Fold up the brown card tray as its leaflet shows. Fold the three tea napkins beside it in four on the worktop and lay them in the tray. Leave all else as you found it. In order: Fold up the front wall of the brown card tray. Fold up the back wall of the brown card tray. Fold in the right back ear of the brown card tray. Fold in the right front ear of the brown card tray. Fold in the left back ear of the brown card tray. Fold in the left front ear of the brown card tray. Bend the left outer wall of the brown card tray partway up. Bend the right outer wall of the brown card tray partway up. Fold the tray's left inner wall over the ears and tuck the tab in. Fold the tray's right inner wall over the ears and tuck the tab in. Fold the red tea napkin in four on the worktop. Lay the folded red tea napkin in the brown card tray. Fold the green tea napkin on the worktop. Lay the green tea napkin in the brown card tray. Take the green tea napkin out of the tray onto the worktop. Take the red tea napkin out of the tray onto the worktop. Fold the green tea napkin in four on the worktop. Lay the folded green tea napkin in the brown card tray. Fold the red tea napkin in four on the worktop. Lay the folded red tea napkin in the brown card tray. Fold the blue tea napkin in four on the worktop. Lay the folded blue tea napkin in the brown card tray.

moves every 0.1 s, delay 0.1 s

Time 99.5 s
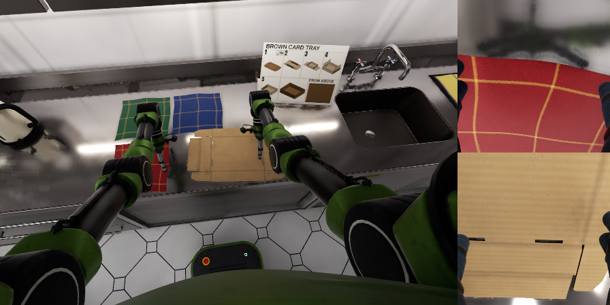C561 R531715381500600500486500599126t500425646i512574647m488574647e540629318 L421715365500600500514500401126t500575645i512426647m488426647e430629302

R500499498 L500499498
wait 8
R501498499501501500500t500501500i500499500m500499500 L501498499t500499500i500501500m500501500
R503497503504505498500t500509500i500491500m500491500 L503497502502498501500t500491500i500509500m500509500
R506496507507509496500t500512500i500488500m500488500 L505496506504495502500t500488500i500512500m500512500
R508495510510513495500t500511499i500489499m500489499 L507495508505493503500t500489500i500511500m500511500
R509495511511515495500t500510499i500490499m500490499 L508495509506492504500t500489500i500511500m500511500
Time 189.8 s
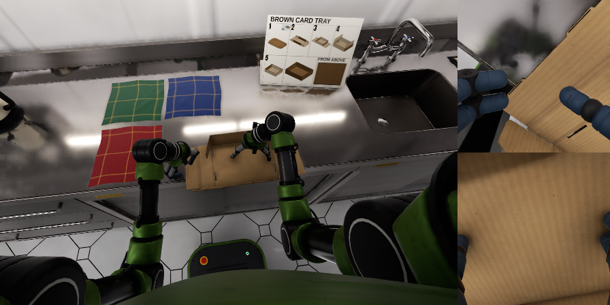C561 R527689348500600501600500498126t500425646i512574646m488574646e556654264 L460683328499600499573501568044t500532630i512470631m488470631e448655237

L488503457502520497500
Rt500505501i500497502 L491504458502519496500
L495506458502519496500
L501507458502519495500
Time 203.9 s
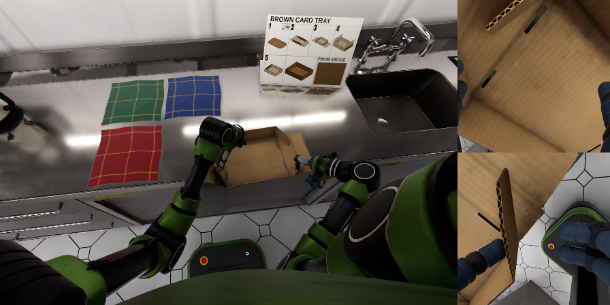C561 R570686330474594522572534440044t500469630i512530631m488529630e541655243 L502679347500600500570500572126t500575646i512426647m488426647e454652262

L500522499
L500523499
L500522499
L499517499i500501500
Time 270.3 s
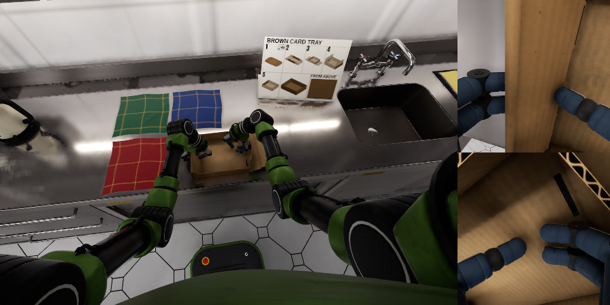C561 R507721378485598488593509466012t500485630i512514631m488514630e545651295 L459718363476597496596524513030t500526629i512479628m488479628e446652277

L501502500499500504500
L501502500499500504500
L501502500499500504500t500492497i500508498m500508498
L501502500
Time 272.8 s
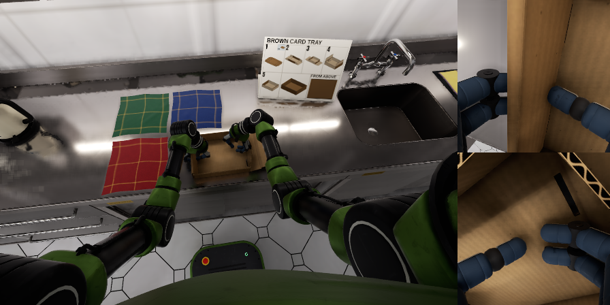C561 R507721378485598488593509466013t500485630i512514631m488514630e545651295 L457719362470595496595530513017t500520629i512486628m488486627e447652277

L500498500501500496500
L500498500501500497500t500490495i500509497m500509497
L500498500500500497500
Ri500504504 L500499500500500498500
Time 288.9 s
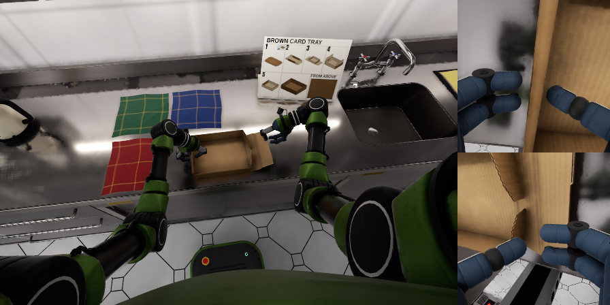C562 R542692367456590493589544512012t500485630i512514631m488514630e561647289 L458711356498600499599502514021t500520630i512482631m488482631e442650267

hold
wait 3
Lt500504505i500496504m500495504
Lt500520514i500481513m500481513
Lt500539517i500461517m500461517
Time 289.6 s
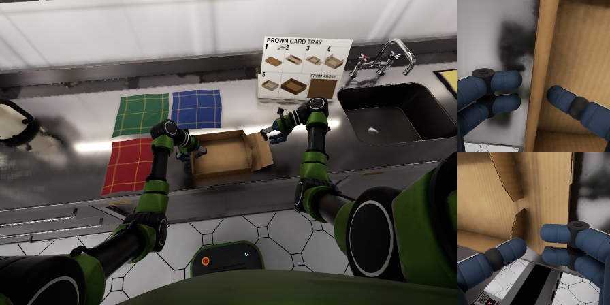C562 R542693367456590493589544512012t500485630i512514631m488514630e561647289 L458711356498600499599502514023t500521631i512481632m488481632e442650267

Lt500545510i500457511m500457511
Li500465502m500465502
Lt500516499i500480498m500480498
Lt500508498
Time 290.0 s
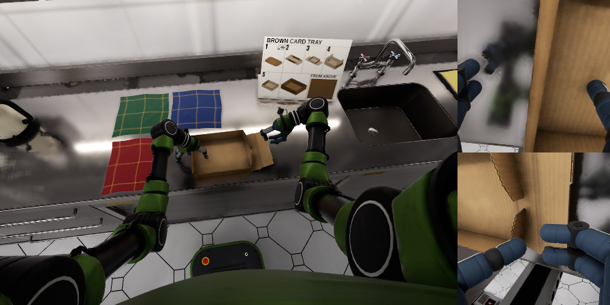C562 R542692367456590493589544512012t500485630i512514631m488514630e561647289 L458711356498600499599502514115t500567647i512435648m488435648e442650267

Lt500504499
hold
R496500498501500499500 L501500499
R491502498501500497500 L504501499
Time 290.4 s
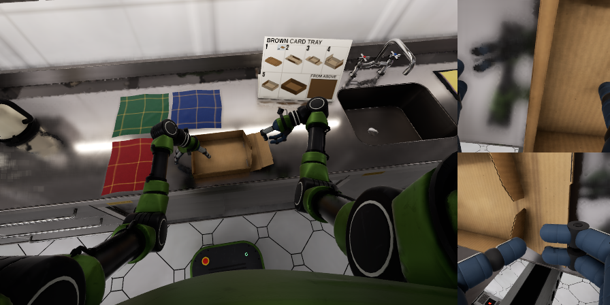C562 R542693367456590493589544512012t500485630i512514631m488514630e561647289 L458711356498600499599502514126t500575645i512426647m488425647e442650267

R486505498502500495500 L506502500
R483508498502500493500 L508502500
R481510497502500492500 L510503501500501500500
R479512497502500491500 L511503501
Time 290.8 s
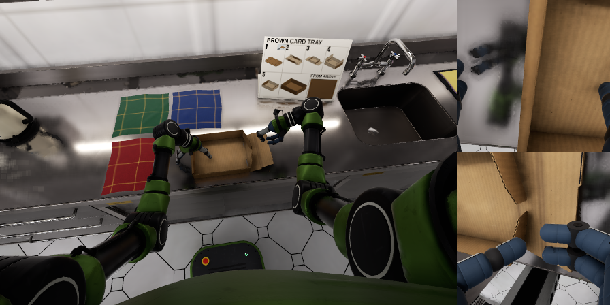C562 R538694367461592494591539513012t500485630i512514631m488514630e559648288 L460712356498600499599502514126t500575645i512426647m488425647e442650267

R478516497502500490500 L512503501501501501500
R477519497502500489500 L511503501
R479521497502500488500 L510502501
R481523497502500489500 L508502501
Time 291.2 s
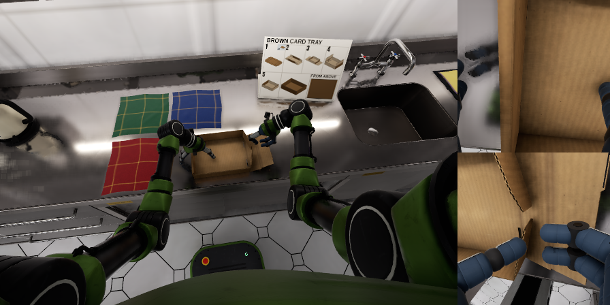C561 R531703372472596496595529514012t500485630i512514631m488514630e555653291 L463717362497600500599503514126t500575645i512426647m488425647e443653273

R485523497502500490500 L506501500
R489523497502500492500
R494521498 L501500499
R497519498501500496500
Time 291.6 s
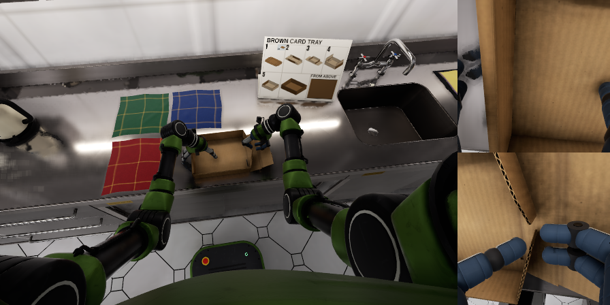C561 R527711372482598497597518514012t500485630i512514631m488514630e552653289 L465717363497600500599503514126t500575645i512426647m488425647e444653274

R498513499
hold
R499502499
hold
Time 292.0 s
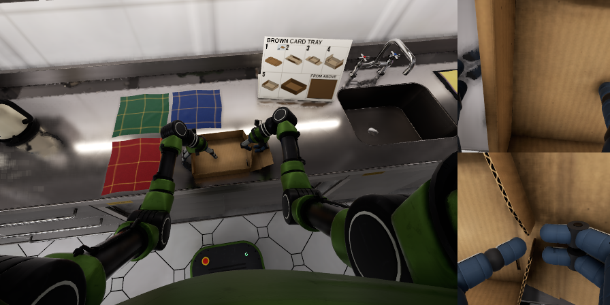C561 R526715372484599498598516514012t500485630i512514631m488514630e551653289 L465717363497600500599503514126t500575645i512426647m488425647e444653274

hold
hold
L500499499
L500498499
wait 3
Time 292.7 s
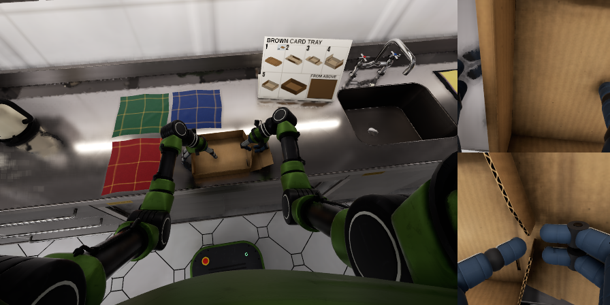C561 R526715372484599498598516514012t500485630i512514631m488514630e551653289 L465717363497600500599503514126t500575645i512426647m488425647e444653274

hold
L499502499
L499504499
L499507499
L499508499
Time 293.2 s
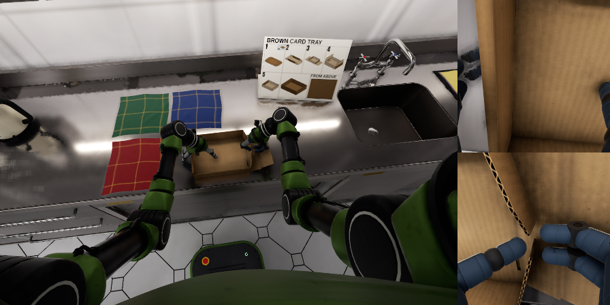C561 R526715372484599498598516514012t500485630i512514631m488514630e551653289 L465718363497600500599503514126t500575645i512426647m488425647e444653274

L499509498
hold
L500507498
Lt500498501
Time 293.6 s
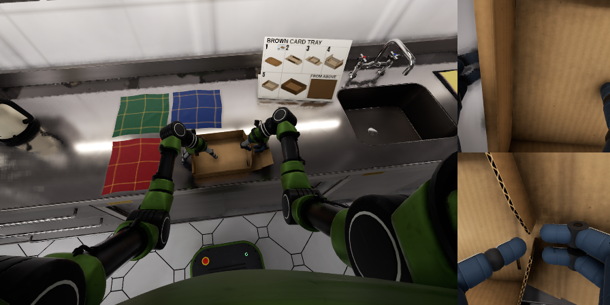C561 R526715372484599498598516514012t500485630i512514631m488514630e551653290 L464719363499600501599501513126t500577645i512426647m488425647e444653275

L501505499
Lt500497501
Lt500497502
hold
L500505498t500497502
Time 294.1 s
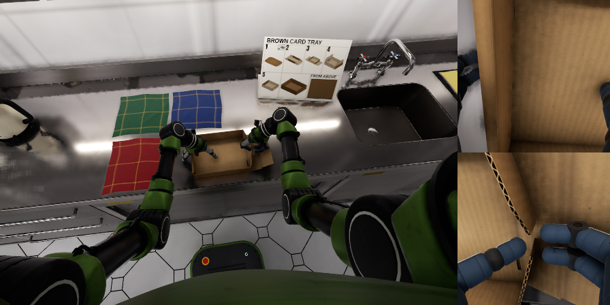C561 R526715372484599498598516514012t500485630i512514631m488514630e551653290 L465719363500600501599500513126t500576645i512426647m488425647e443653275

L500505498
Lt500497501
R499500500500501499500
R496501500 L500506498
R494502500
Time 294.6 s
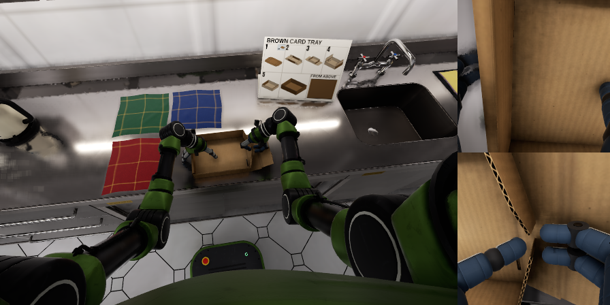C561 R526715372485599498598515514012t500485630i512514631m488514630e551653290 L465719363500600501599500513126t500576645i512426647m488425647e443653275

R492502500501501498500 L500506498t500496501
R492501500
R492501499501500497500
R492500499
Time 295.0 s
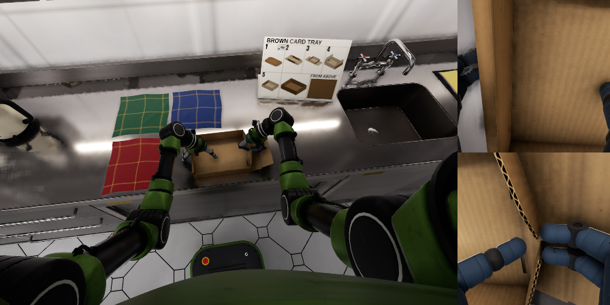C561 R524716372486599499598514513012t500485630i512514631m488514630e551654290 L465719363500600501599500513126t500576645i512426647m488425647e443653275

R492500498500500497500 Lt500496502m500501500
R492500498500500497500
R491500498501500496500
R491500499501500496500
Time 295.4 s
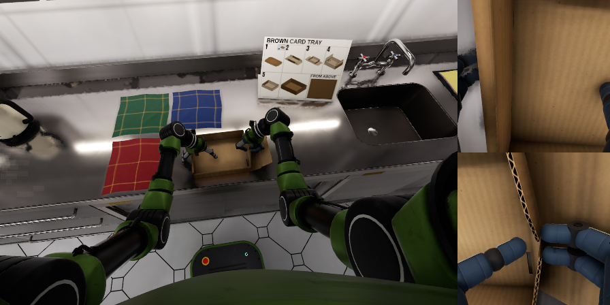C561 R522716372490599499599510513012t500485630i512514631m488514630e549654289 L465719363500600501599500513126t500576645i512426647m488426647e443653275

R492500499501500496500
R492500498 Lt500495502
R492500498500500497500
R492500498500500497500 Lt500495503
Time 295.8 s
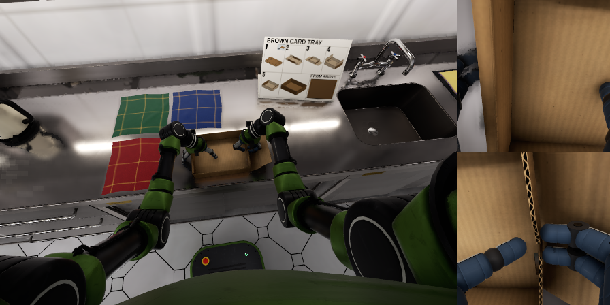C561 R519716372494600499599506513012t500485630i512514631m488514630e548654289 L465719363500600501599500513126t500576645i512426647m488426646e443653275

R491500498501500496500
R491500498501500496500
R491500498501500496500
R492500499500500496500
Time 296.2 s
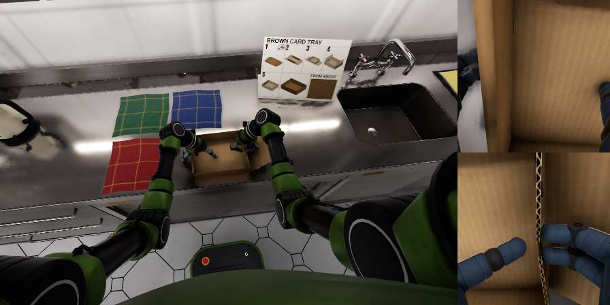C561 R517716371498600500599502513012t500485630i512514631m488515631e547654288 L465719364500600501599500513126t500576646i512426647m488426646e443653275

R492500499500500497500
R493500499500500497500
hold
Lt500495501
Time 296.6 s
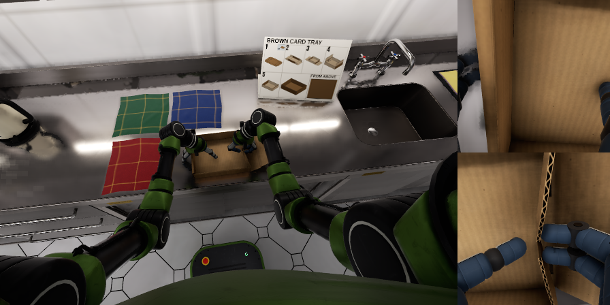C561 R514716371501600500599499513013t500485630i512514631m488515631e546654288 L465719364500600501599500513126t500576646i512426647m488426646e443653275

Lt500494501
hold
hold
hold
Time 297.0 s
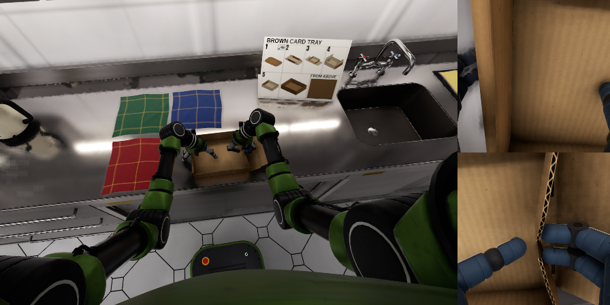C561 R514716371502600500599498513013t500485630i512514631m488515631e545654288 L465719363500600501599500513126t500575645i512426647m488426646e443653275

R501493498
R502486497 Lt500495503
R503479497500501501500
R505475497500501503500
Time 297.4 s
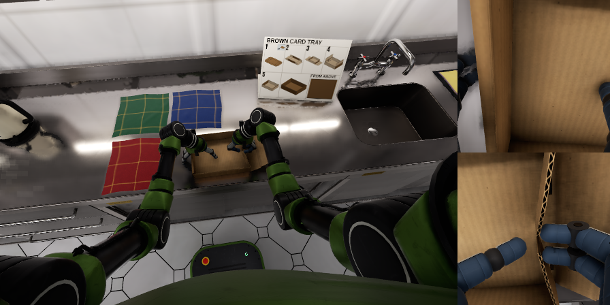C561 R514714371502600500599498513013t500485630i512514631m488515631e545654288 L465719363500600501599500513126t500575645i512426647m488426646e443653275

R508470499500501505500
R511467500499500508500
R517466502499500510500
R522468503498500513500
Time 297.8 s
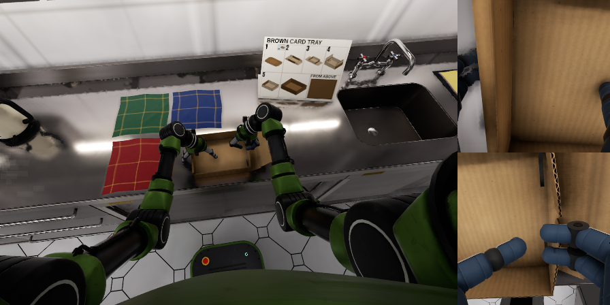C561 R516705370496600500599504512012t500485630i512514631m488515631e547655287 L465719364500600501599500513126t500575645i512426647m488426646e443653275

R530473504498500514500
R535479505498500515500
R538487505498500514500
R537494504498500513500 Lt500494502
